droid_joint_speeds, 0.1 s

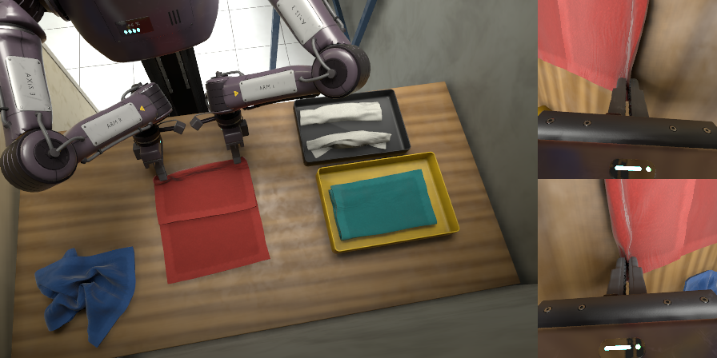R joints 78 6 -137 123 -76 -61 133, 285 -110 33, 50 -3 -87, 86 -6 50, 4. L joints 78 20 -135 124 -56 -66 96, 300 102 34, 50 -4 -86, -86 6 -50, 4. Torso joints 804. Base. Camera 701 29 1012, -30 14 -94, 32 95 3

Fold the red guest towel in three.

[-0.04, -0.03, 0.01, -0.04, -0.05, 0.04, 0.01, 1.00, -0.02, -0.01, -0.01, -0.02, 0.03, -0.01, -0.01, 1.00, 0.000, 0.000, 0.000, 0.00]
